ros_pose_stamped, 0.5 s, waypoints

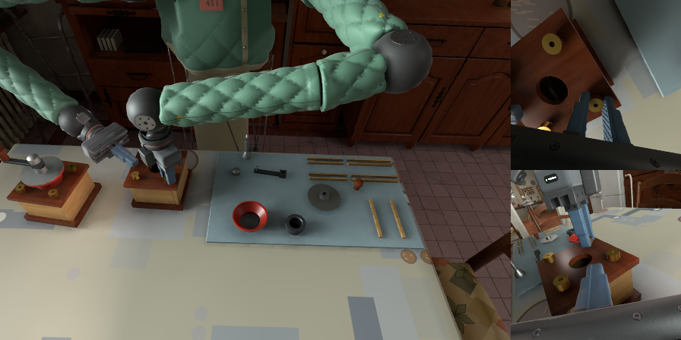R 465 -330 111, 73 66 -19, 67 -74 1, 0. L 541 -243 114, 0 0 -100, 89 46 0, 19. Base. Camera 1078 -175 716, -63 19 -75, 26 97 3
right_pose: {position: {x: 0.4649, y: -0.3296, z: 0.1109}, orientation: {x: -0.718, y: -0.279, z: -0.596, w: 0.228}}
right_gripper: {position: 0.0000}
left_pose: {position: {x: 0.5409, y: -0.2427, z: 0.1143}, orientation: {x: 0.521, y: 0.853, z: -0.002, w: 0.000}}
left_gripper: {position: 0.0187}
base: {forward: 0.0000, left: 0.0000, turn_left: 0.000}

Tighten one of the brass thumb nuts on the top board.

right_pose: {position: {x: 0.4641, y: -0.3330, z: 0.1009}, orientation: {x: -0.730, y: -0.282, z: -0.581, w: 0.225}}
right_gripper: {position: 0.0001}
left_pose: {position: {x: 0.5409, y: -0.2434, z: 0.1139}, orientation: {x: 0.891, y: 0.454, z: 0.001, w: 0.003}}
left_gripper: {position: 0.0085}
